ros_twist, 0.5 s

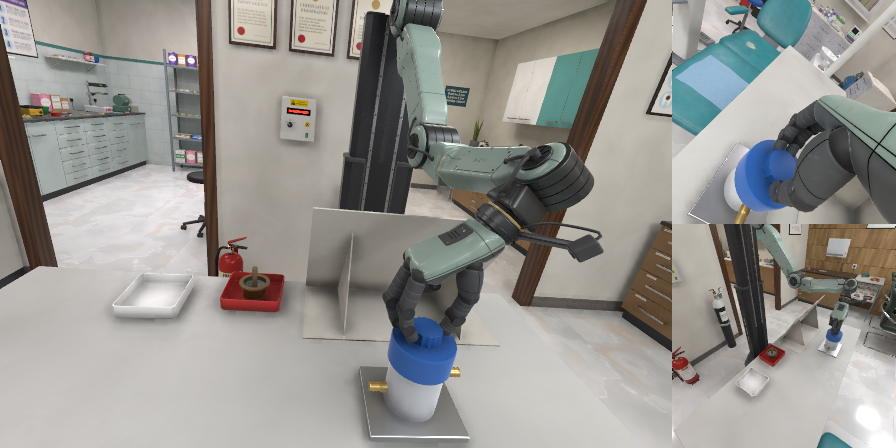R 697 -58 157, 0 0 -100, -1 -100 0, 39, tips 13 26 148, 32 82 150, 10 86 150, -13 52 67. Base. Camera 1063 -243 445, -93 9 -35, 5 99 10

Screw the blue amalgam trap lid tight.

twist: {linear: {x: 0.000, y: -0.002, z: 0.008}, angular: {x: -0.01, y: -0.01, z: 0.01}}
gripper: {position: 0.044}
thumb: {thumb_x: -0.010, thumb_y: -0.030, thumb_z: 0.004}
index: {index_x: 0.002, index_y: 0.017, index_z: 0.003}
middle: {middle_x: 0.001, middle_y: 0.020, middle_z: 0.003}
ring: {ring_x: 0.000, ring_y: 0.000, ring_z: 0.000}
cmd_vel: {linear: {x: 0.000, y: 0.000}, angular: {z: 0.000}}
